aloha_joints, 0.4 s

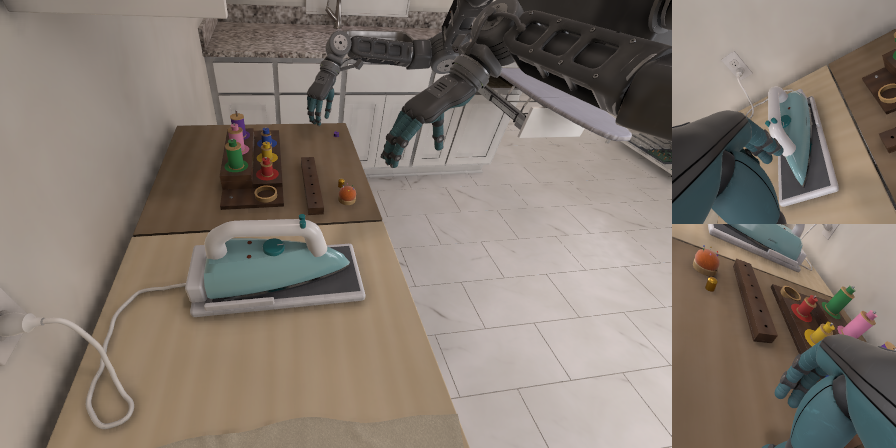R joints -26 28 31 107 66 -72 -55, 356 -462 76, 1 0 -100, 82 57 1, 45, tips 15 17 124, 24 77 125, 6 76 125, -10 40 66. L joints 78 39 -94 136 38 -93 96, 395 60 255, 0 -1 -100, -100 0 0, 96, tips 15 12 123, 21 -106 124, 4 -106 125, -13 -107 122. Torso joints 551. Base. Camera 778 494 567, -34 -65 -68, -91 42 6
[1.360, 0.682, -1.641, 2.369, 0.667, -1.621, 1.684, 1.00, 0.015, 0.012, 0.123, 0.021, -0.106, 0.124, 0.004, -0.106, 0.125, -0.013, -0.107, 0.122, -0.447, 0.494, 0.535, 1.876, 1.155, -1.255, -0.955, 0.46, 0.015, 0.017, 0.124, 0.024, 0.077, 0.125, 0.006, 0.076, 0.125, -0.010, 0.040, 0.066, 0.551, 0.000, 0.000, 0.000]

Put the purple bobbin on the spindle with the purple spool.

[1.360, 0.681, -1.641, 2.368, 0.666, -1.621, 1.684, 1.00, 0.015, 0.012, 0.123, 0.021, -0.106, 0.124, 0.004, -0.106, 0.125, -0.013, -0.107, 0.122, -0.587, 0.417, 0.591, 1.890, 1.188, -1.208, -1.075, 0.47, 0.015, 0.017, 0.124, 0.024, 0.076, 0.125, 0.006, 0.076, 0.125, -0.010, 0.040, 0.066, 0.551, 0.000, 0.000, 0.000]
